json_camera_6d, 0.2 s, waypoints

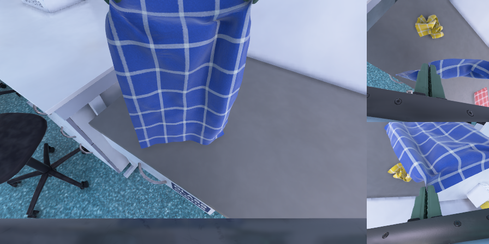R 97 -184 225, -34 11 93, -94 -4 -34, 2. L -104 -186 231, 35 12 93, 94 -3 -35, 2. Base. Head 0 54. Camera 1261, 0 -58 -81
{"right": {"position": [0.097, -0.184, 0.225], "rotation": [-0.001, 0.993, -0.119, -0.939, -0.042, -0.341], "gripper": 0.002}, "left": {"position": [-0.104, -0.186, 0.231], "rotation": [0.012, -0.993, 0.119, 0.936, -0.031, -0.351], "gripper": 0.002}, "base": [0.000, 0.000, 0.000], "head": [-0.001, 0.951]}

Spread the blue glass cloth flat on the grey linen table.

{"right": {"position": [0.097, -0.184, 0.225], "rotation": [0.000, 0.993, -0.118, -0.939, -0.041, -0.342], "gripper": 0.000}, "left": {"position": [-0.104, -0.185, 0.230], "rotation": [0.010, -0.992, 0.122, 0.936, -0.033, -0.350], "gripper": 0.000}, "base": [0.000, 0.000, 0.001], "head": [-0.001, 0.945]}
